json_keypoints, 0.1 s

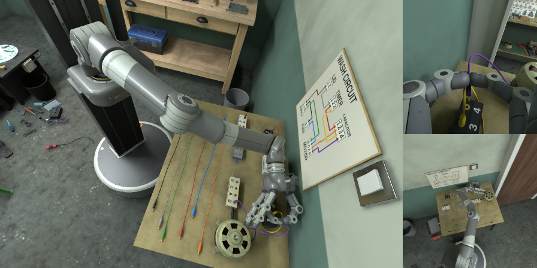R 903 99 103, 70 -69 -21, -69 -72 7, 0, tips 0 -12 157, 30 117 164, 0 7 159, -30 114 165. Base. Camera 706 -200 760, -31 45 -84, 71 70 11
{"arm": {"points": [818.9, 181.8, 127.6, 909.4, 106.7, 101.9, 895.7, 92.3, 103.4], "thumb": [0.0, -12.1, 157.5], "index": [30.3, 116.6, 164.0], "middle": [0.0, 7.4, 159.4], "ring": [-30.3, 114.4, 165.3]}, "base": [0.0, 0.0, 0.000]}

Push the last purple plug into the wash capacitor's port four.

{"arm": {"points": [818.3, 180.0, 125.9, 909.1, 105.1, 100.3, 895.3, 90.7, 101.7], "thumb": [0.0, -9.3, 155.8], "index": [30.3, 118.2, 162.1], "middle": [0.0, 3.6, 157.3], "ring": [-30.3, 114.2, 165.2]}}
